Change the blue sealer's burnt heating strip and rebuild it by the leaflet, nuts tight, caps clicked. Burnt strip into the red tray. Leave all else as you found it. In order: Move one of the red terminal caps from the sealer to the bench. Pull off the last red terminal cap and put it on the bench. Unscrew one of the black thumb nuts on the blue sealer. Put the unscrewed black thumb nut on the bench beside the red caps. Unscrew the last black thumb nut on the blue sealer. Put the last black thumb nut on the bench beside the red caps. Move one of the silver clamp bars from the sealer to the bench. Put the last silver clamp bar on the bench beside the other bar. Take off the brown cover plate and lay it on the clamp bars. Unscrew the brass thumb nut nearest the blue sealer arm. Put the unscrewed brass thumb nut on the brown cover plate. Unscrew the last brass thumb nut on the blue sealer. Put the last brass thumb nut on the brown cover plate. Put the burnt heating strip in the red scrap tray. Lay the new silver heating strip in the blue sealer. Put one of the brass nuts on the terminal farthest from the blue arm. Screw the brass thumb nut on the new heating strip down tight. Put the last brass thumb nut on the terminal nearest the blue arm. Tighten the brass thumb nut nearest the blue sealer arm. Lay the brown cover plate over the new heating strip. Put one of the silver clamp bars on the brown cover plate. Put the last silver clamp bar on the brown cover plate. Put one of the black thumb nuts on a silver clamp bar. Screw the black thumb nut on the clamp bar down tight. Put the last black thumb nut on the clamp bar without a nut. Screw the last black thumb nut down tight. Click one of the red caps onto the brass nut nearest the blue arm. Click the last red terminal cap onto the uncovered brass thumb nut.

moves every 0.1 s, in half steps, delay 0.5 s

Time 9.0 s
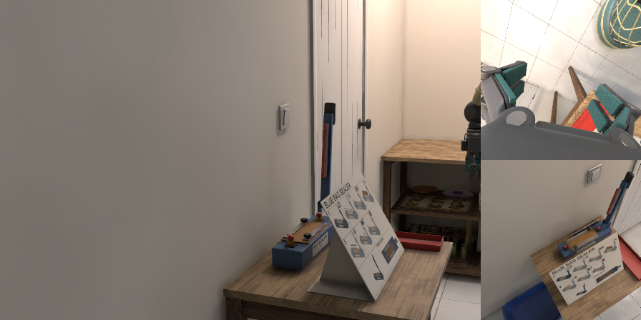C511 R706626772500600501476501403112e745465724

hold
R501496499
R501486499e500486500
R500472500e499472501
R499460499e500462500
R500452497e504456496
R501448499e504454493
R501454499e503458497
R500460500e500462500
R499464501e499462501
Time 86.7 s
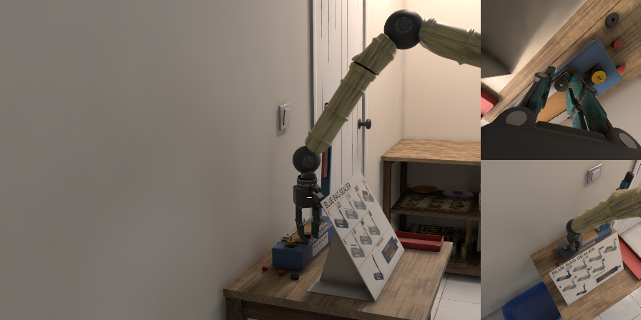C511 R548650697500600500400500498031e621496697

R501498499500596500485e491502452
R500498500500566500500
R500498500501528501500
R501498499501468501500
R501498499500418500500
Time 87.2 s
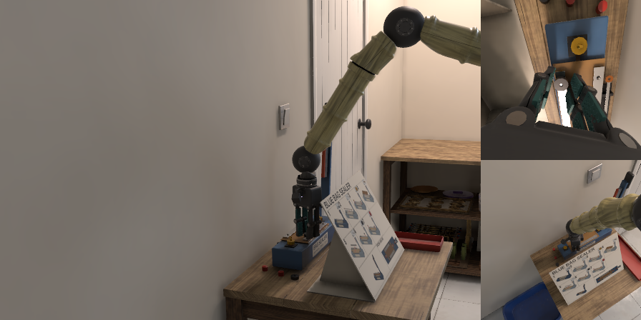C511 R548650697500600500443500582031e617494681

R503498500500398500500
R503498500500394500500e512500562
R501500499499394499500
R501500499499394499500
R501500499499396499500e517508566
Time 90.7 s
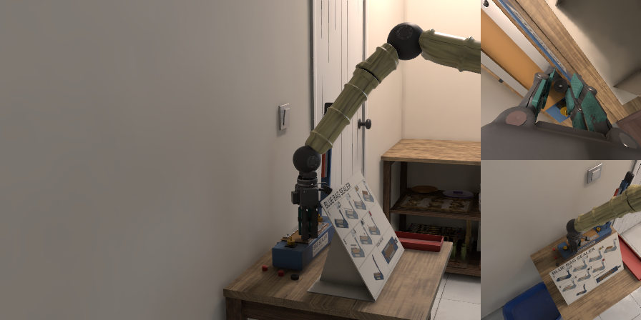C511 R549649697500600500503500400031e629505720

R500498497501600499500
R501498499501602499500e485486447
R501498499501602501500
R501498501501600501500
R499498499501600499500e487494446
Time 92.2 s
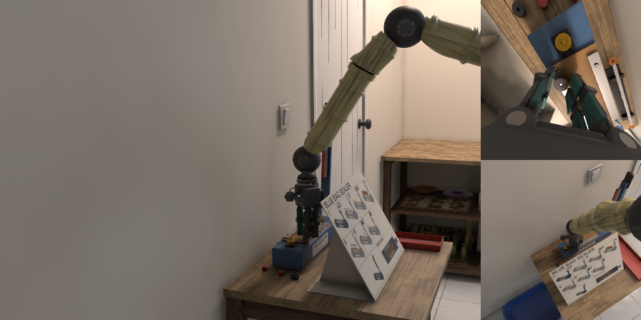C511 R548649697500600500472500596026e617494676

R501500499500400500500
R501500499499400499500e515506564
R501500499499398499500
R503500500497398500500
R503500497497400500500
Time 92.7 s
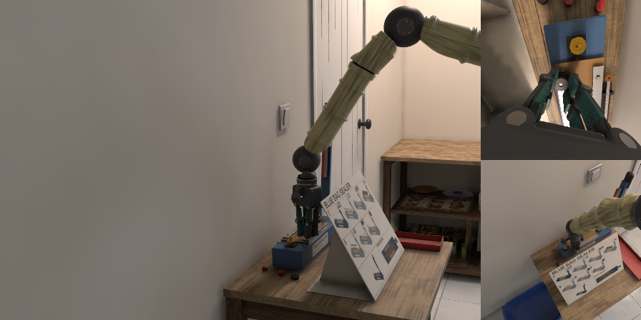C511 R548649697500600500429500570020e618494681

R503500497499400499500e518516561
R504500498499400499500
R504500498499400499500
R504500498499400499500e518524556
R504500498499398499500
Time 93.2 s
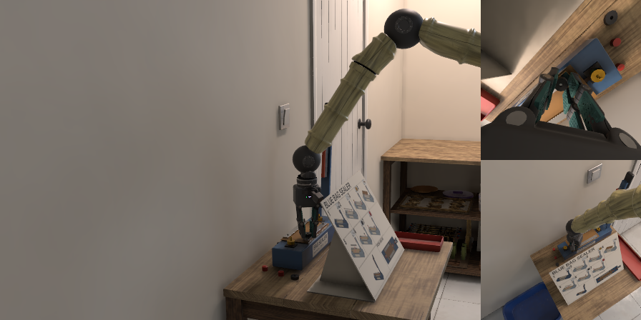C511 R548649697500600500402500480020e621495696

R503500500499400499500
R503500500499400499500e519530551
R503500500499400499500
R503500500499400499500
R503498500499398499500e518528540
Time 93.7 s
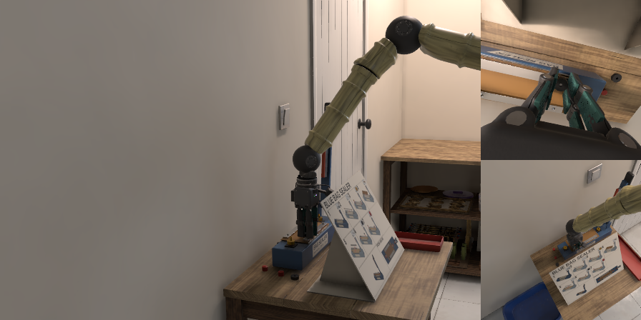C511 R548649697500600501461500408020e626500711

R503496500500406500500
R503496500500444500500
R503496500500482500500
hold
hold
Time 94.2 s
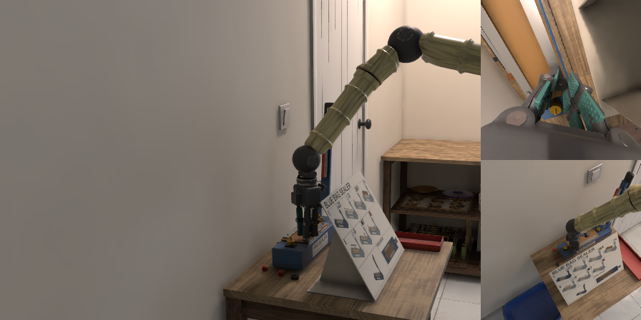C511 R548649697500600500554500416020e630507723

R503486500
R498474496500510500500
R485470481500538500500e492484482
R468474464501566499500e475484453
R452482449501582499500e460488430
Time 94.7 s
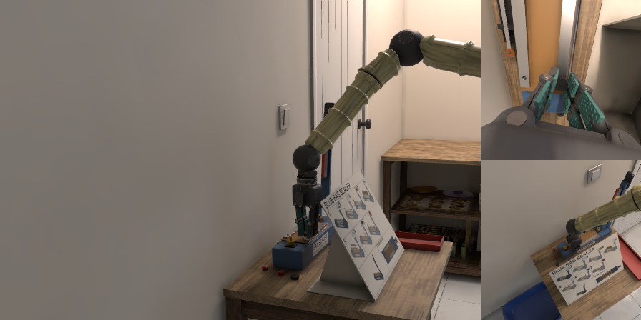C511 R548648697500600500580500440020e633510728

R440488441500590500500e454494416
R437500441501594501500e452506409
R439514446501592501500e454522411
R439530448501594501500e456536411
R439544451501596501500
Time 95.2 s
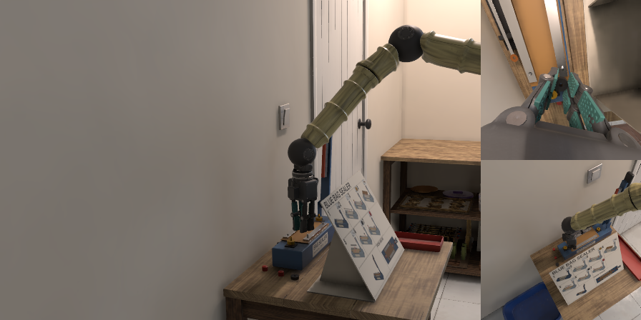C511 R543642692500600500554500416020e631507723

R442556457500594503500
R445560462502592504500
R453562469503590503500
R460562473500584503500e481584443
R475552483500566503500
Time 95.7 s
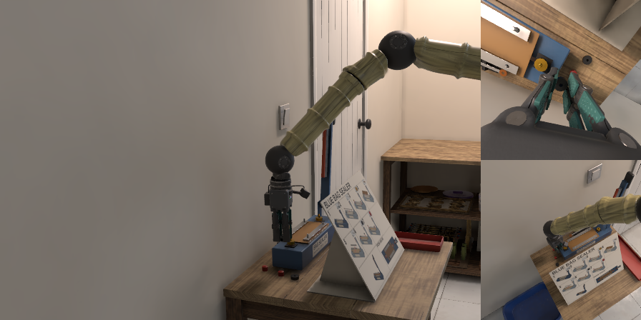C511 R526647677501600500467501406020e618511699

R490540494500546503500
R497528497500526503500
R501520501
hold
R501502501
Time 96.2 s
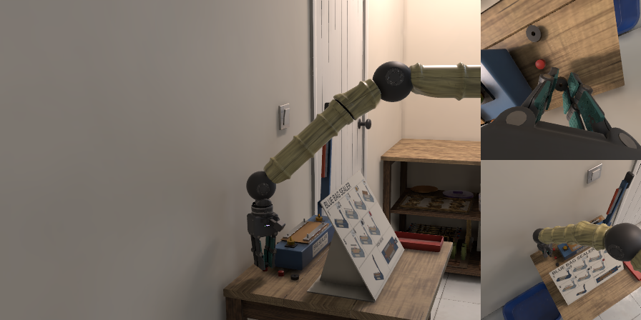C511 R512664667501600500407501462020e609532677

hold
hold
R501500499
hold
hold
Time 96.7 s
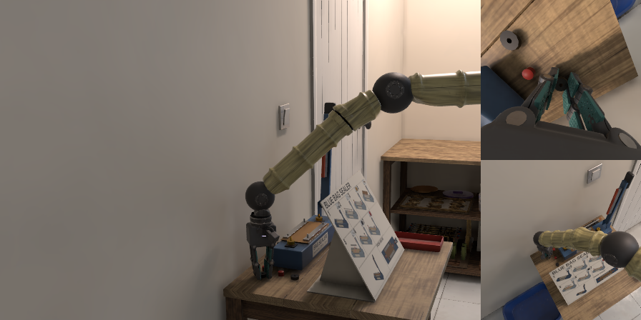C511 R511670667500600500402500478020e608540673

R500502500
hold
hold
R500500500
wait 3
R501500499500500500514
hold
hold
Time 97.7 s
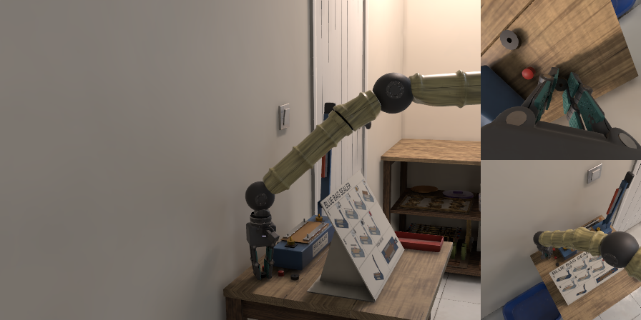C511 R511670667500600500403500478020e608540673

hold
hold
hold
hold
hold
R501496499
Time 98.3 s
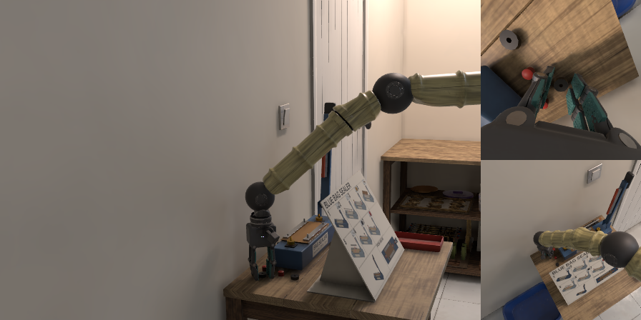C511 R512670667500600500403500478034e608540673

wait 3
R500484500500502500500
R503464503500504500497
R514436515500506500500
R526416528500508500500
R541410547500508500500
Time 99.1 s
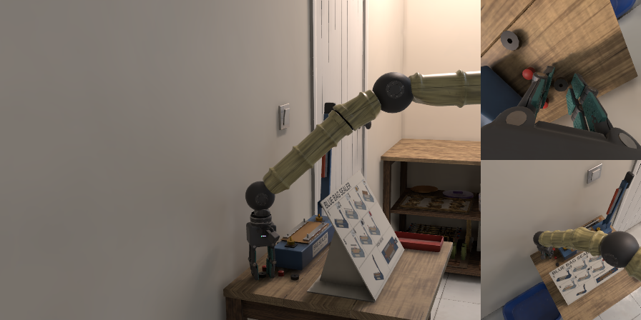C511 R512670667500600500403500478034e608540673

R558420562501510499500
R568436574500518497500e535402563
R576454578500526497500e536418564
R582478583500534497500
R583496584500540500500
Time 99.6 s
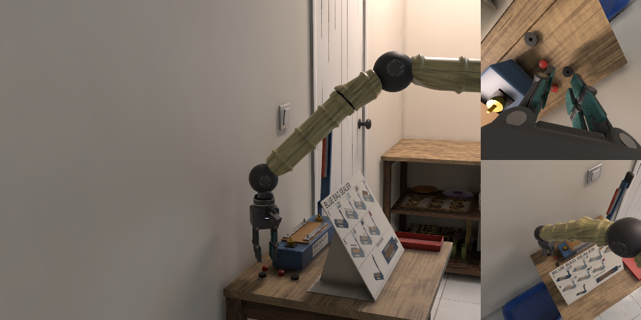C511 R515655671499600500401499483031e609525677

R586508584501544499500
R586512581500544497500
R574512571500536497500
R560512556501528499500e519486530
R540510536501520499500
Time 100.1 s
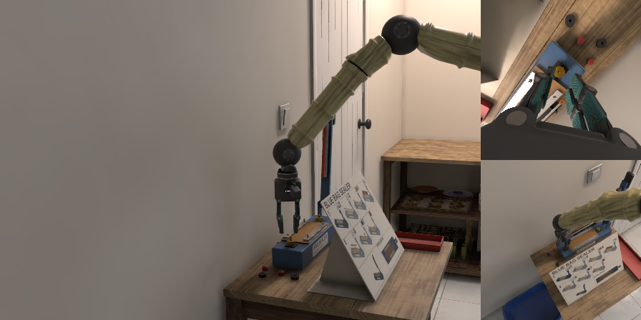C511 R535643693499600500400499506031e619500693

R522504520501512499500
R510500509501506499500
hold
hold
R501500499500500500500
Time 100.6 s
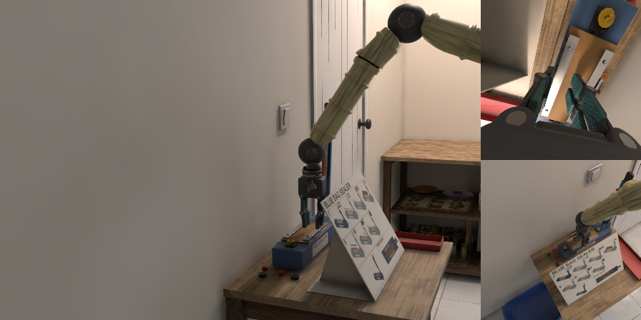C511 R555646712500600500408500540031e626491703

hold
R501498499
hold
hold
R500508500
R499520499
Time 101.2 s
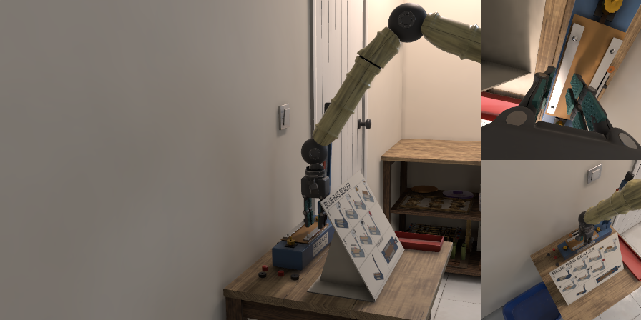C511 R557646714500600500410500543031e626491704

R499524499
R499520501
hold
R501500499
R500498497501500501481
hold
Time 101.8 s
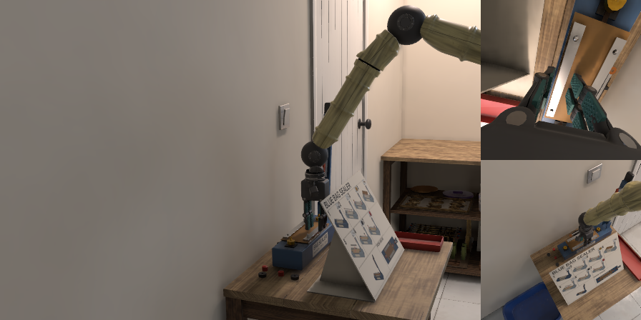C511 R556649714500600500410500543031e625493704

hold
hold
hold
hold
R501484499
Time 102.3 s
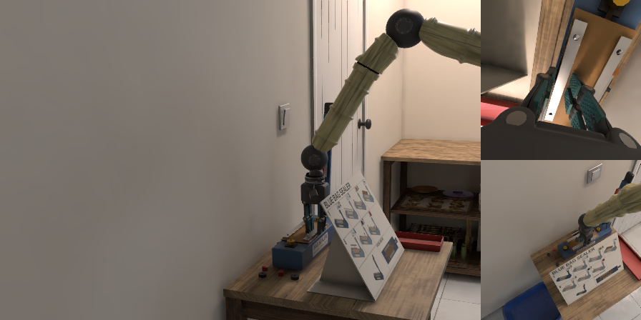C511 R556652714500600500410500543018e624495704

R501472499
R498466496500498500500
R495466488500496500500
R483468468500486500500
R469470448500472500500
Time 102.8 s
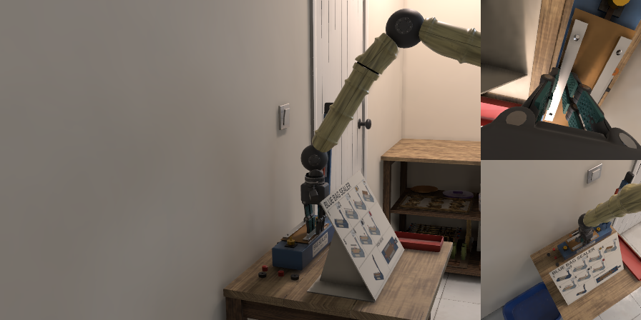C511 R556651714500600500410500543018e624495704

R455474428500458500500e490502481
R447478413499448499500
R441490407500442500500
R439502403499438501500
R443518401499436501500
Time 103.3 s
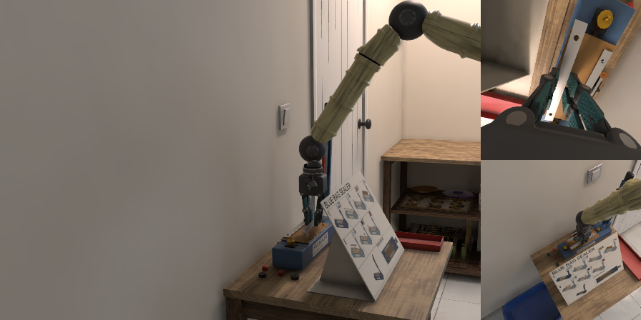C511 R553643709500600500406500535018e626489702

R446530407499436501500
R449544412499436501500e470570468
R452558415499436501500e470582468
R457568419499436501500e471590464
R460570422500440503500e475590459
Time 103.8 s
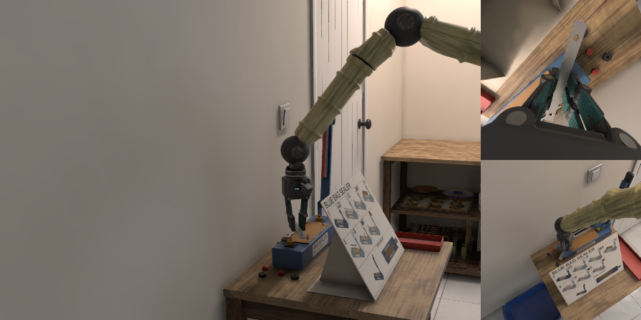C511 R538640685501600500402501482018e621494693

R468564434500448503500
R474554448499454501500
R484540467499464501500
R490532481499476501500
R495524490499488501500
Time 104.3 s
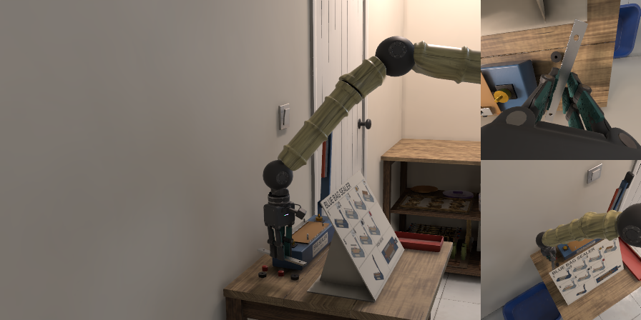C511 R524656661501600500430501429018e612515683

R500520497
R500510500
hold
hold
hold
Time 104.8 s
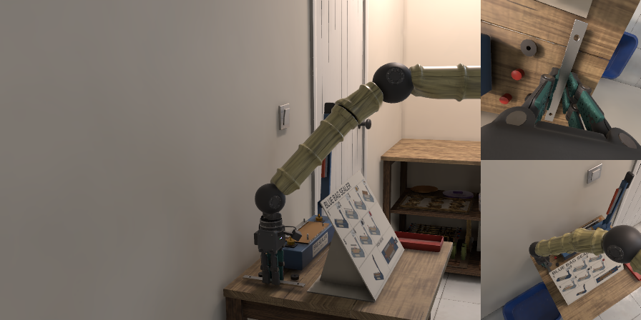C511 R519668650501600500458500409018e609533675

hold
R501502499500500500512
hold
hold
R500500500
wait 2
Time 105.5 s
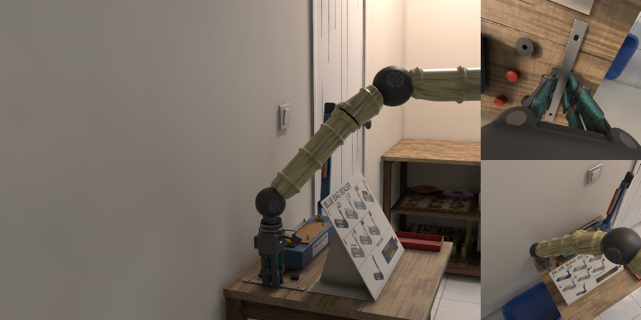C511 R519670650500600500459500409018e608535674

R502488504500504500500
R502476510500512500500
R502460528500524500500
R504450549500536500500
R507440570500548500500
R508434585501556499503e517442550
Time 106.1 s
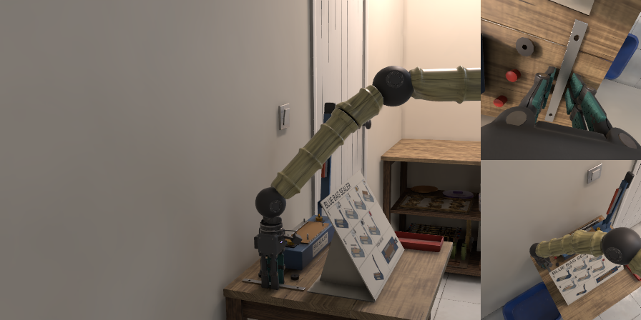C511 R519670650500600500459500409030e608535674

R510434592501560499500e520442550
R514440595500562500500e521444548
R520448595500562500500
R526458600501562499500
R536472604501564499500
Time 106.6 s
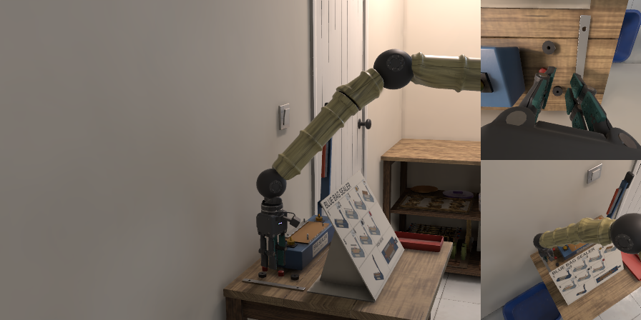C511 R520657663499600500431500428030e610524680

R545488604501564499500
R550502600501560499500
R554512596501558499500e521486545
R546512578500550500500
R538510563500540500500
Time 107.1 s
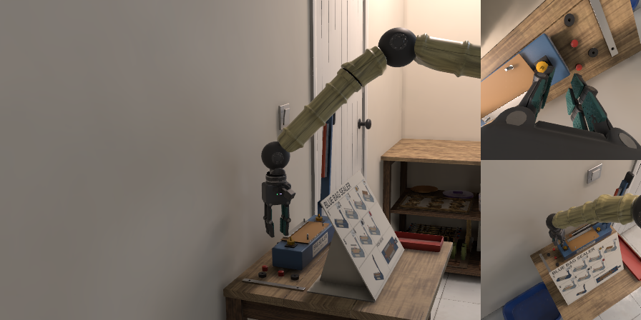C511 R525643691499600500402499480033e616509694

R525506541500526500500
R517504523501516499500
R508500509
hold
R501498499
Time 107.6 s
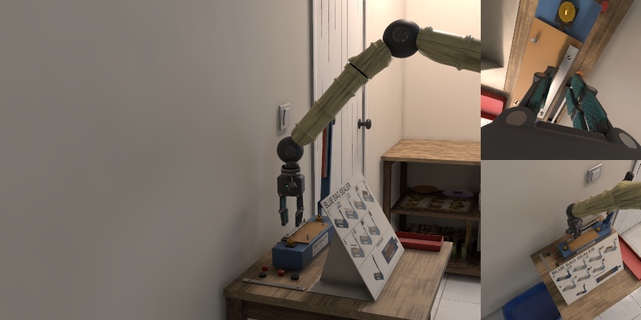C511 R538645716500600500406500533033e623502706

hold
hold
R501510499
R503522500
R501526501
R500522500
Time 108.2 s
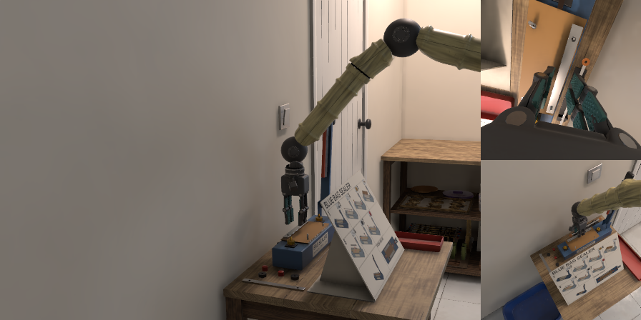C511 R541646721500600500410500543033e624502708

R501512499
hold
R501498499501500501480
hold
hold
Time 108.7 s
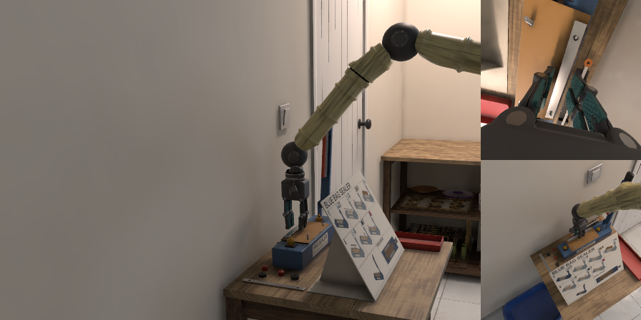C511 R541651722501600500410501543033e623505708

hold
hold
R501498499500500500494
hold
hold
